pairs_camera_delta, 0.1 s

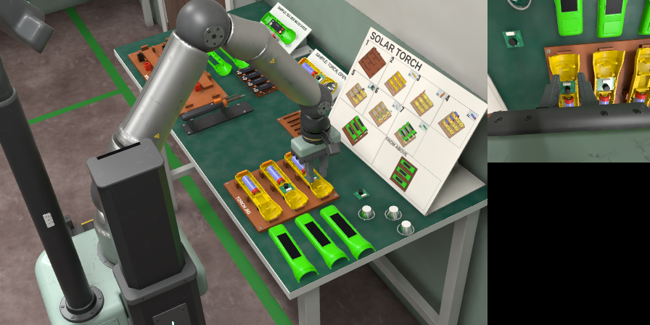R 178 29 1666, 9 75 66, -88 36 -30, 26. Camera 1206, -9 -75 -66

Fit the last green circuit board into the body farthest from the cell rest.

position x=+51 y=+1 z=-1 rotation rx=+0.4 ry=+0.7 rz=+0.0
